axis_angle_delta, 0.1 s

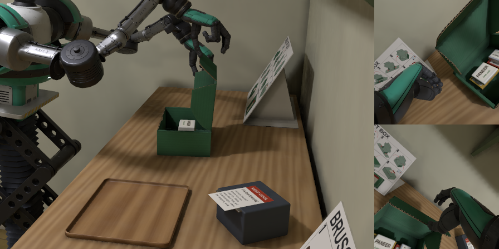R 624 -19 295, 22 1 -98, 97 10 22, 52, tips 14 13 124, 24 80 125, 6 80 125, -10 40 66, -22 39 60. L 568 174 164, -1 -5 -100, -98 18 0, 0, tips 15 -42 123, 24 -50 125, 6 -49 125, -10 -42 61, -22 -40 55. Base. Camera 770 -1414 533, -14 94 -32, 99 16 2

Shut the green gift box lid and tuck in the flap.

right position: 1.6 0.4 -1.1; rotation: -0.07 1.00 -0.01 11.8; gripper: 5.5; thumb: 0.0 -0.1 0.0; index: 0.0 0.2 0.0; middle: 0.0 0.2 0.0; ring: 0.0 0.0 0.0; little: 0.0 0.0 0.0
left position: -0.1 -0.1 0.1; thumb: -0.1 -0.2 -0.1; index: 0.0 0.2 0.0; middle: 0.0 0.1 0.0; ring: 0.0 0.0 0.0; little: 0.1 0.0 -0.1
base: 0.0 0.0 0.0
